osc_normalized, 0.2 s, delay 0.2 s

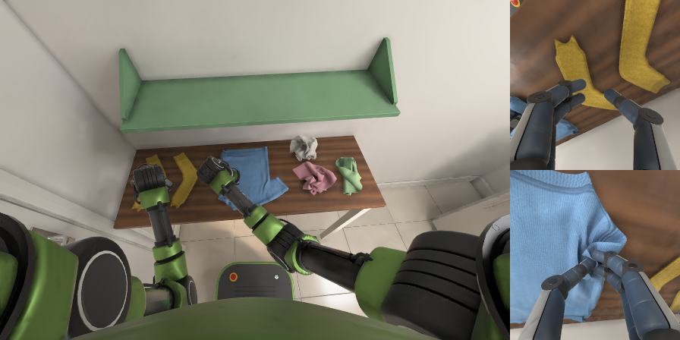R 481 126 837, 9 18 -98, -38 91 14, 0, tips 0 -7 146, 12 4 147, -12 3 147. L 469 376 912, 26 2 -97, 56 82 16, 26, tips 0 22 145, 12 -21 146, -12 -21 146. Base. Camera 101 2 1612, 52 0 -85, 0 -100 0

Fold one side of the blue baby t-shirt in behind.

[0.002, 0.001, 0.001, 0.000, 0.000, 0.000, 0.99, 0.000, 0.000, 0.000, 0.000, 0.000, 0.000, 0.000, 0.000, 0.000, 0.000, 0.000, 0.000, 0.000, 0.000, 0.000, 0.58, 0.000, 0.000, 0.000, 0.000, 0.000, 0.000, 0.000, 0.000, 0.000, 0.000, 0.000, 0.000]
